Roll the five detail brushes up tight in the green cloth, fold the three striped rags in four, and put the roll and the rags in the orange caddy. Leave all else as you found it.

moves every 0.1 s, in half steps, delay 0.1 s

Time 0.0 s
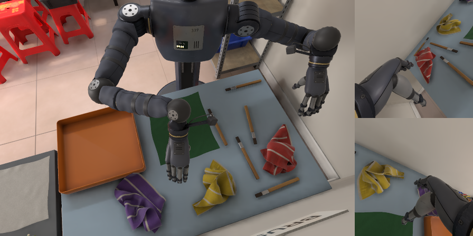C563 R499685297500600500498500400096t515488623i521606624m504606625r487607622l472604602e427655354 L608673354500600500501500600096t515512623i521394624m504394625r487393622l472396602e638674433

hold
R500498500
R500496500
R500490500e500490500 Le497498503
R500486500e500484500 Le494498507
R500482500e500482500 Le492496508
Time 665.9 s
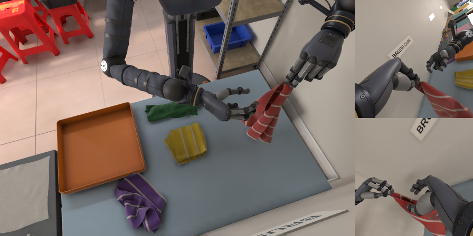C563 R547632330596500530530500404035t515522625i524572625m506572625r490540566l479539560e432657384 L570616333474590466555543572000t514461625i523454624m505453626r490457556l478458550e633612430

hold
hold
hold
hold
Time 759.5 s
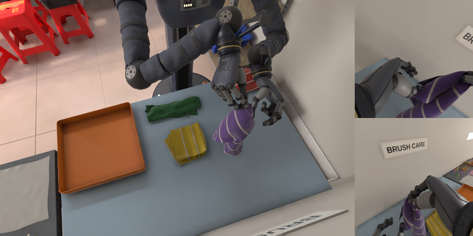C563 R540626322548573451442484420000t515538626i524550626m507551627r490543556l478542551e464637357 L560653325450538422416500554030t515476624i524431625m506430625r490460566l478461559e604672434

hold
hold
hold
hold
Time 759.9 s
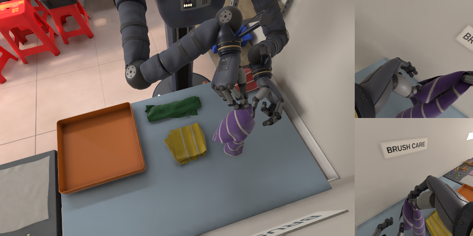C563 R540626322548573451442484420000t515538626i524550626m507551627r490543556l478542551e464637357 L560653325450538422416500554030t515476624i524431625m506430625r490460566l478461559e604672434

hold
hold
hold
hold
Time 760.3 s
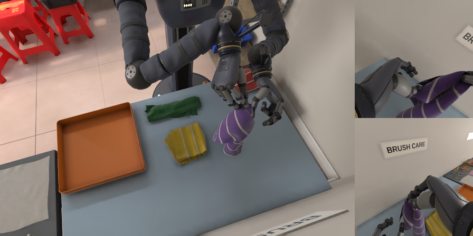C563 R540626322548573451442484420000t515538626i524550626m507551627r490543556l478542551e464637357 L560653325450538422416500554030t515476624i524431625m506430625r490460566l478461559e604672434

Lt500499500m500501500
L499500498t500496500i500501500m500502500
L497500495t501492499i500503500m500504499r500500498l501500499
L496500493t500501500i500501500m500501500r500501500l501500500
L494502490t500503500m500499500r500500501
L493504486r500500501l500500501
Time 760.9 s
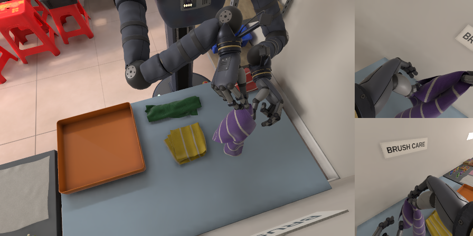C563 R540626322548573451442484420000t515538626i524550626m507551627r490543556l478542551e464637357 L559653323450537422416500554024t515472624i524433625m506433625r490460565l479461559e603672434

L490506483
L490506483
L491506484
L491502484
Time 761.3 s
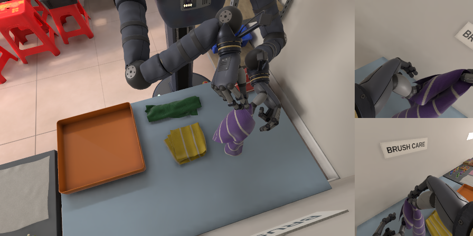C563 R540626322548573451442484420000t515538626i524550626m507551627r490543556l478542551e464637357 L557654320450538422416500554028t515475624i524432625m506432625r490460566l479461560e601672431

L493502488
L496502493e499496494
L499502496
L500500498
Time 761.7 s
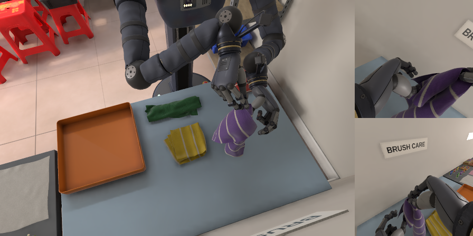C563 R540626322548573451442484420000t515538626i524550626m507551627r490543556l478542551e464637357 L556654317450537422416500554028t515475624i524432625m506431625r490460566l479461560e599672429

hold
hold
hold
hold
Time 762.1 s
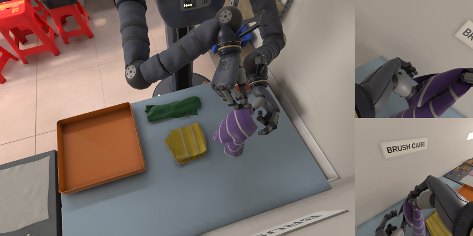C563 R540626322548573451443484420000t515538626i524550626m507551627r490543556l478542551e464637357 L556654317450538422416500554028t515475624i524432625m506431625r490460566l479461560e600672429

L500500500
hold
hold
hold
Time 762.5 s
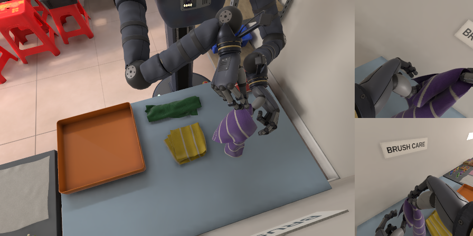C563 R540626322548573451442484420000t515538626i524550626m507551627r490543556l478542551e464637357 L556655317450538422416500554028t515475624i524432625m506431625r490460566l479461560e599672429

hold
hold
hold
hold
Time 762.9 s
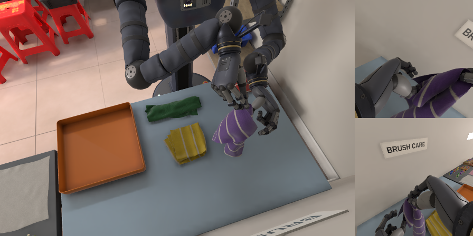C563 R540626322548573451442484420000t515538626i524550626m507551627r490543556l478542551e464637357 L556655317450538422416500554028t515475624i524432625m506431625r490460566l479461560e599672429

hold
hold
hold
hold
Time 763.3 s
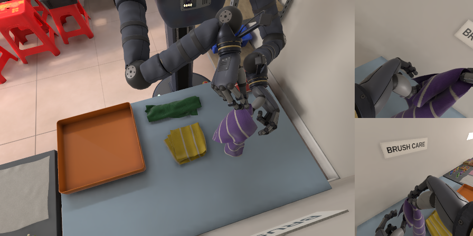C563 R540626322548573451442484420000t515538626i524550626m507551627r490543556l478542551e464637357 L556655317450538422416500554028t515475624i524432625m506431625r490460566l479461560e599672429

hold
hold
L499500498t500496500i500504500m500504500
L499500496t500495500i500505500m500505500
L499500494
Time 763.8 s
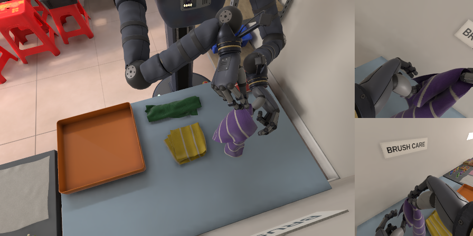C563 R540626322548573451442484420000t515538626i524550626m507551627r490543556l478542551e464637357 L556655317450538422416500554025t515473624i524434625m506433625r490460566l479461560e599672429

L498500491t500497499m500501499
L498500489t500499500m500501500
L498500489t500498500i500502500m500502500
L499500494t500500501i500503500
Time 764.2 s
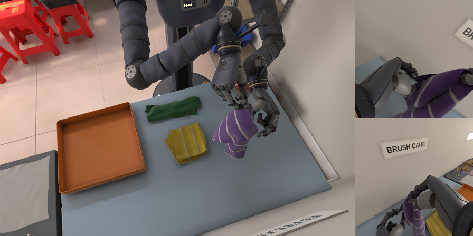C563 R540626322548573451442484420000t515538626i524550626m507551627r490543556l478542551e464637357 L556655315450538422416500554018t515470624i524437625m506436625r490460566l479461560e599672427

L501500496t500497500i500505500m500504500
Lt500496500i500505500m500504500
Lt500495500i500505500m500504500
Li500505500m500504500
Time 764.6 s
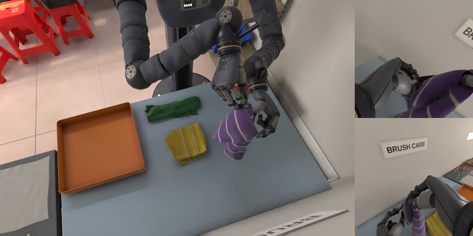C563 R540626322548573451442484420000t515538626i524550626m507551627r490543556l478542551e464637357 L556655314450537422416500554010t515467624i524442625m506441625r490460566l479461560e598671427

L500500498t499496500i500505500m500504500
Lt499496500i500505500m500504500
Lt500496500i500506500m500505500
Lt500496500i500506499m500505500
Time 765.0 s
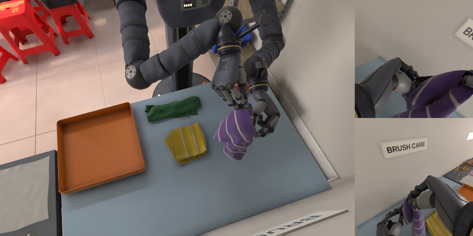C563 R540626322548573451442484420000t515538626i524550626m507551627r490543556l478542551e464637357 L556655314450538422416500554000t515462624i524448626m506445625r490460566l479461560e598671427

Lt500495500m500505500
Lt500494500m500505500
Lt500493500m500504500
Lt501492499
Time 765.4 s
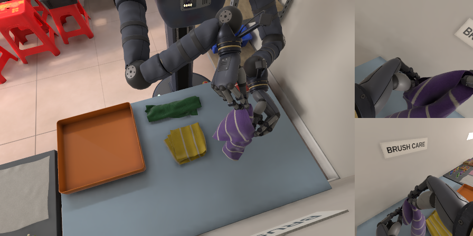C563 R540626322548573451442484420000t515538626i524550626m507551627r490543556l478542551e464637357 L556655314450538422416500554000t514461626i525450626m506451626r490460566l479461560e598671427

Lt502492497i498505498m500503498
Lt502485495i497508497m499507496r500500498l500500498
Lt502480493i496510496m499510495r500500497l501500497
hold
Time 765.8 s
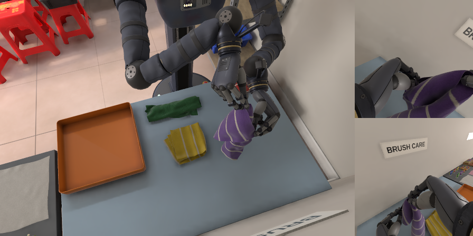C563 R540626322548573451442484420000t515538626i524550626m507551627r490543556l478542551e464637357 L556655314450538422416500554000t514460626i525451625m506452625r490460565l479461559e598671427

Lr500500497l501499497
Lt502481493r500500497
Ll500500498
Lr500500497l500500498
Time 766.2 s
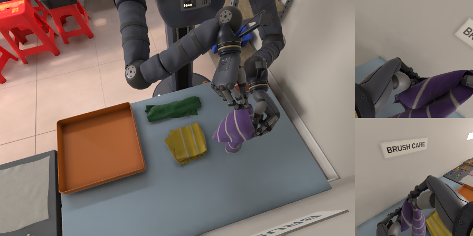C563 R540626322548573451442484420000t515538626i524550626m507551627r490543556l478542551e464637357 L556655314450538422416500554000t515458626i524451625m507452626r490460561l479460555e598671427

Ll500500498
Lr500499497l500499498
Ll500499498
Lr500499498
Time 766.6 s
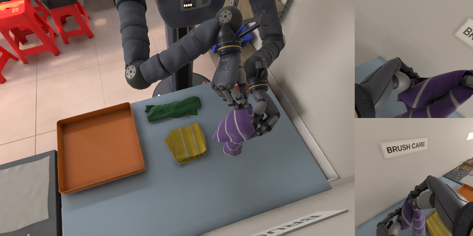C563 R540626322548573451442484420000t515538626i524550626m507551627r490543556l478542551e464637357 L556655314450538422416500554000t515458626i524451625m507452626r490459558l479460553e598671427

hold
Lr499499499l500499499
hold
Lr499499499
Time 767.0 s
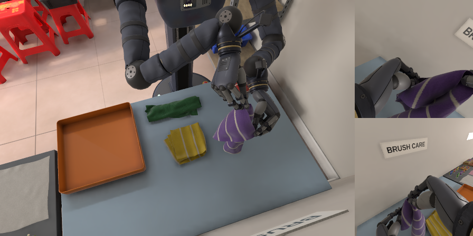C563 R540626322548573451442484420000t515538626i524550626m507551627r490543556l478542551e464637357 L556655314450538422416500554000t515458626i524451625m507452626r490459557l478459551e598671427

Lr500499499
hold
Lr500499499
hold
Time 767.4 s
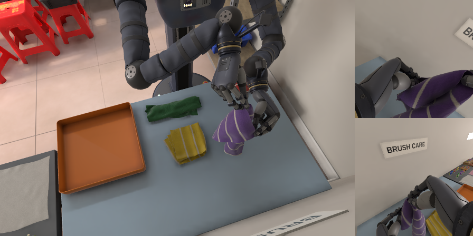C563 R540626322548573451442484420000t515538626i524550626m507551627r490543556l478542551e464637357 L556655314450538422416500554000t515458626i524451625m507452626r490458556l478458551e598671427

hold
hold
hold
hold
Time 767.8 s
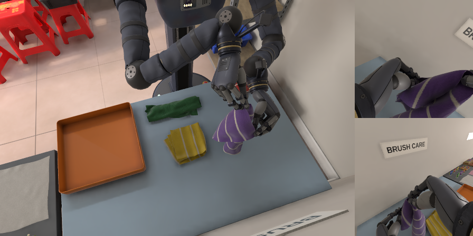C563 R540626322548573451442484420000t515538626i524550626m507551627r490543556l478542551e464637357 L556655314450538422416500554000t515458626i524451625m507452626r490457556l478458551e598671427

hold
hold
hold
hold
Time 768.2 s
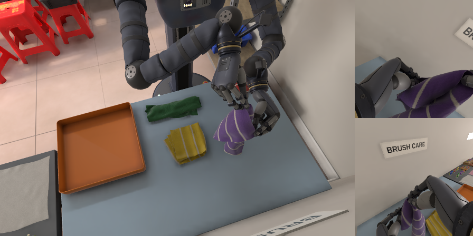C563 R540626322548573451442484420000t515538626i524550626m507551627r490543556l478542551e464637357 L556655314450538422416500554000t515458626i524451625m507452626r490457556l478458551e598671427

R497502503500498498500 L501496502
R495504505501496496500 L503492505500502498500
R490506506502492492500 L504488507501504494500
R490508508502488490500 L506482510502504492500
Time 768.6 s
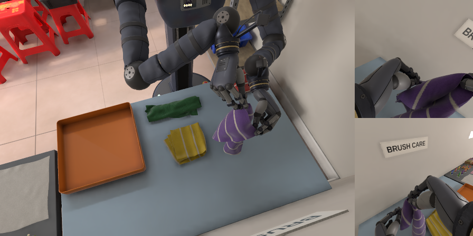C563 R539626323551572453444486418000t515538626i524550626m507551627r490543556l478542551e462638357 L556654314450538422416501555000t515458626i524451625m507452626r490457556l478458551e599671427

R485512511501484488500 L507476512502506490500
R482514514501482486500 L511472513501508486500
R482516514504480484500 L513470515501508486500e535472498
R484516515502478482500e439528517 L513470515503508486500
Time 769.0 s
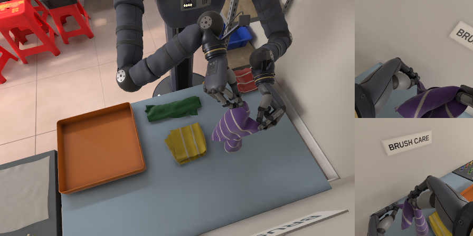C563 R537629326563567461453492412000t515538626i524550626m507551627r490543556l478542551e454644359 L558649317450544425419507559000t515458625i524451625m507452626r490457556l478458551e603668426

R489516514502478482500 L513468515503508486500
R491516512502478484500 L513468515503508486500
R493516513502478484500 L513468515503508486500
R497518512504478484500 L513468515503508486500
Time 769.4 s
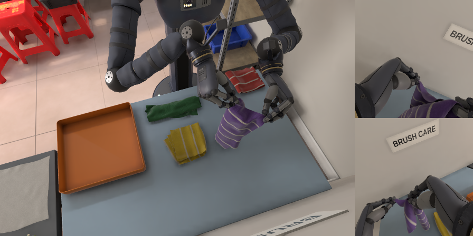C563 R535632329576559473468498405000t515538626i524550626m507551627r490543556l478542551e442650364 L561642320450550429424514563000t515458625i524450626m507452626r490457556l478458551e611662426

R500518508504478482500 L512468517503508486500
R504518507502478482500 L513468515503508486500
R509518506502478484500 L513468515503508486500
R511518505502478484500 L513468515503508486500e528464502
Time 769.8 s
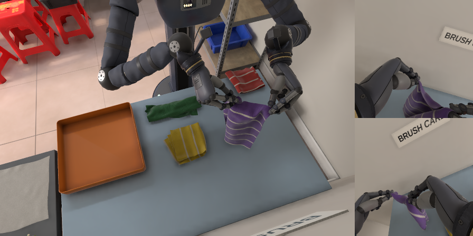C563 R536636332587549488484504401000t515538626i524550626m507551627r490543556l478542551e432656369 L564636324452557434430520568000t515458625i524450626m507452626r490457556l478458551e616655425

R515518506502478482500 L513468515503508486500
R519516504502478482500 L512470517503508486500
R522516503502478484500 L510470517503508486500
R524516502502478484500 L513468515503508486500
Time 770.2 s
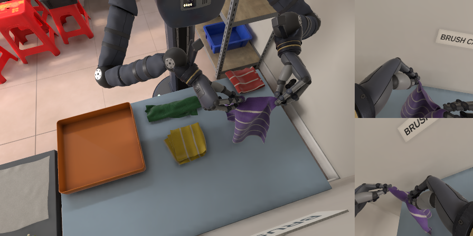C563 R540639333593537504502506400000t515538626i524550626m507551627r490543556l478542551e427659374 L567629328454564438436526573000t515458625i524450626m507452626r490457556l478458551e621648426

R529516500504478482500 L513468515503510486500
R533512499504478482500 L513468515503510486500
R537510500502478484500 L511468515501508486500
R539508501502478484500 L513468515501508486500
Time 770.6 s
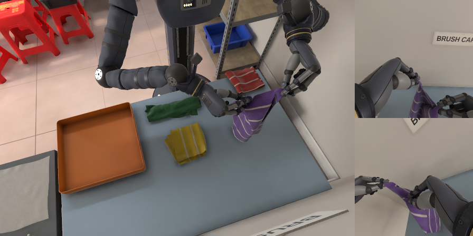C563 R547642334595525520519507402000t515538626i524550626m507551627r490543556l478542551e427660375 L570623331457569442444530577000t515458625i524450626m507452626r490457556l478458551e625642426

R541508499502478484500 L513470515503508486500
R546504498502478484500e518466467 L513470515503508486500
R546502498504478484500e521460462 L511470515503508486500
R544500496504480484500e531472470 L511470515503506488500
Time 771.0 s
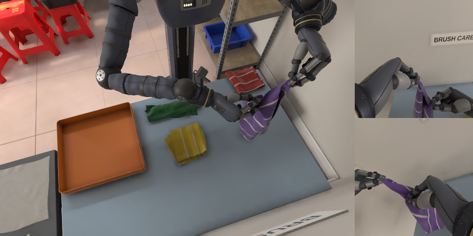C563 R556642334592513536536505407000t515538626i524550626m507551627r490543556l478542551e430656370 L573616335462575446452534581000t515458625i524450626m507452626r490457556l478458551e629636427

R544498496503484486500e547504490 L509472512503506488500
R542496497501484488500 L507474512502506490500
R535498500500486490500 L507480512502506492500
R527498500502488492500 L506482510501504494500
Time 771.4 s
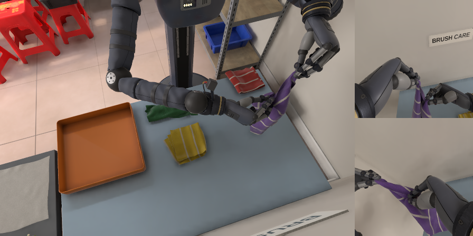C563 R565641334588503548548502412000t515538626i524549625m507551627r490543556l478542551e440655367 L575611338466579449459536584000t515458625i525450626m507452626r490457556l478458551e631630427

R518500500501492496500 L505488505501502496500
L501492502
R502502500
R500502502500500500500
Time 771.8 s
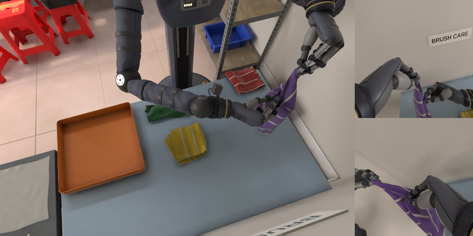C563 R569641334585500552552501415000t515538626i524549625m507551627r490543556l478542551e448659369 L576610338467580450461537584000t515458625i525450626m507452626r490457556l478458551e631628427

hold
hold
hold
hold
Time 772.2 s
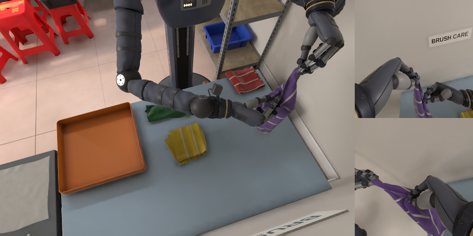C563 R569640334585499552552501415000t515538626i524549625m507551627r490543556l478542551e448659369 L575609338467580450461537584000t515458625i525450626m507452626r490457556l478458551e631628427

L500498500500500498500
hold
hold
hold
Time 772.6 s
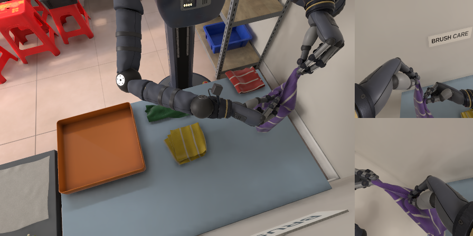C563 R569640334585499552552501415000t515538626i524549625m507551627r490543556l478542551e448659369 L576609338468580450461537584000t515458625i525450626m507452626r490457556l478458551e631628427

hold
hold
hold
hold
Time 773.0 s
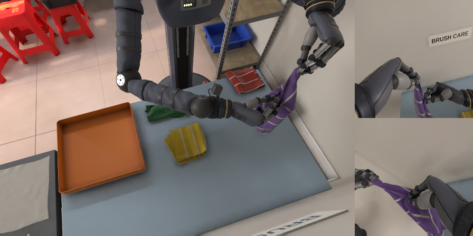C563 R569640334585499552552501415000t515538626i524549625m507551627r490543556l478542551e448659369 L576609338468580450461537584000t515458625i525450626m507452626r490457556l478458551e631628427

hold
hold
hold
hold
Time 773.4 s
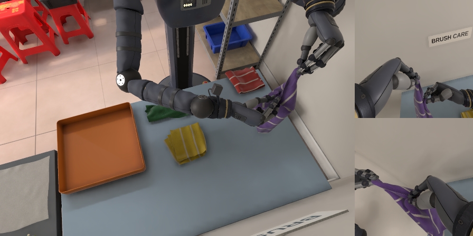C563 R569641334585499552552501415000t515538626i524549625m507551627r490543556l478542551e448659369 L576610338468580450461537584000t515458625i525450626m507452626r490457556l478458551e631628427

hold
hold
hold
hold
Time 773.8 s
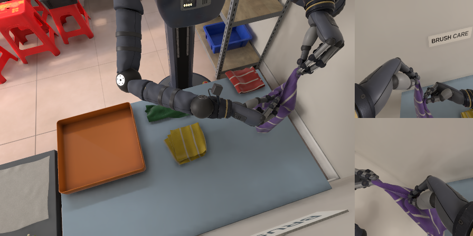C563 R569641334585499552552501415000t515538626i524549625m507551627r490543556l478542551e448659369 L576610338468580450461537584000t515458625i525450626m507452626r490457556l478458551e631628427

hold
hold
hold
hold
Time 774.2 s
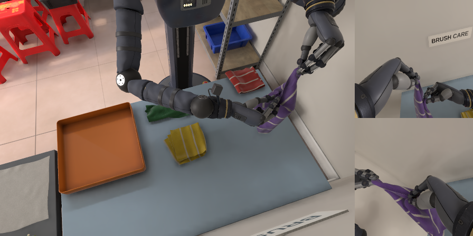C563 R569641334585499552552501415000t515538626i524549625m507551627r490543556l478542551e448659369 L576610338468580450461537584000t515458625i525450626m507452626r490457556l478458551e631628427

hold
hold
hold
Rt501511496i499498499m499497497r500499502l500499501
Rt500497498i500511501m500509498r500498507l500499503
